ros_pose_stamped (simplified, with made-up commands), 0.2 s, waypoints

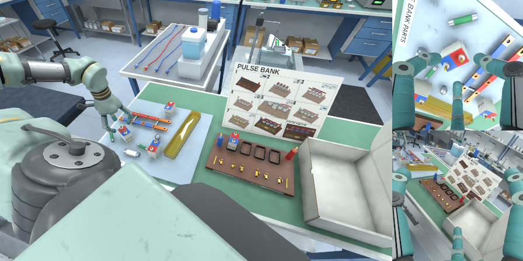R 279 -275 332, 52 84 -12, 84 -53 -11, 142, tips 0 -82 147, 71 41 147, -71 41 147. L 235 591 109, 0 0 -100, 14 99 0, 57, tips 0 36 147, 32 -18 147, -32 -18 147. Base. Head 39 51. Camera 81 49 631, 49 39 -78, 62 -78 0
right_pose: {position: {x: 0.2788, y: -0.2748, z: 0.3324}, orientation: {x: -0.672, y: -0.327, z: -0.562, w: 0.354}}
right_gripper: {position: 0.1421}
right_thumb: {thumb_x: 0.0000, thumb_y: -0.0818, thumb_z: 0.1467}
right_index: {index_x: 0.0707, index_y: 0.0408, index_z: 0.1467}
right_middle: {middle_x: -0.0707, middle_y: 0.0408, middle_z: 0.1467}
left_pose: {position: {x: 0.2355, y: 0.5910, z: 0.1092}, orientation: {x: 0.069, y: 0.998, z: 0.000, w: 0.002}}
left_gripper: {position: 0.0572}
left_thumb: {thumb_x: 0.0000, thumb_y: 0.0365, thumb_z: 0.1470}
left_index: {index_x: 0.0319, index_y: -0.0182, index_z: 0.1469}
left_middle: {middle_x: -0.0316, middle_y: -0.0183, middle_z: 0.1466}
base: {forward: 0.0000, left: 0.0000, turn_left: 0.000}
head: {pan: 0.674, tilt: 0.893}

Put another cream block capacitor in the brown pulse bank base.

right_pose: {position: {x: 0.2782, y: -0.2756, z: 0.3317}, orientation: {x: -0.672, y: -0.327, z: -0.562, w: 0.354}}
left_pose: {position: {x: 0.2355, y: 0.5910, z: 0.0992}, orientation: {x: 0.069, y: 0.998, z: 0.000, w: 0.002}}
left_gripper: {position: 0.0558}
left_index: {index_x: 0.0319, index_y: -0.0181, index_z: 0.1469}
left_middle: {middle_x: -0.0316, middle_y: -0.0184, middle_z: 0.1465}
base: {forward: 0.0003, left: -0.0003, turn_left: -0.001}
head: {pan: 0.661, tilt: 0.889}
